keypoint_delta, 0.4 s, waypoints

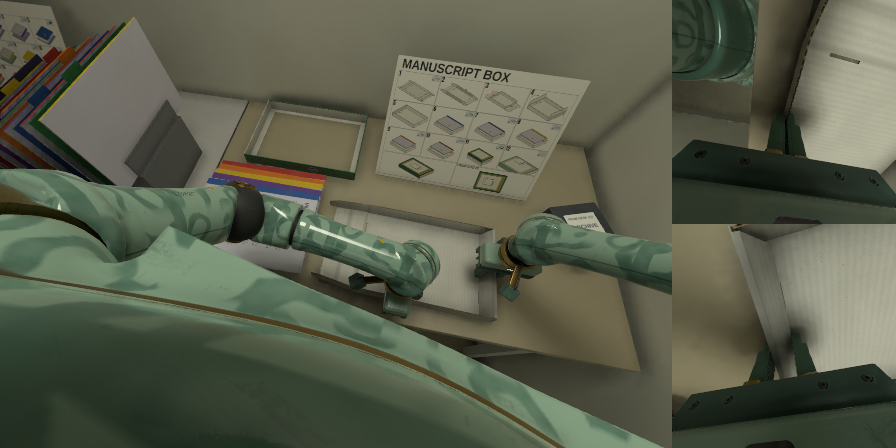R 359 663 204, 0 100 1, -98 0 22, 24. L 125 651 145, 2 100 -1, 22 1 98, 1. Base. Camera 1477, 0 89 45, 100 0 0

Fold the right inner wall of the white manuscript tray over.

R505494499491500501509500497 L498500502503499492505499501 B500500500
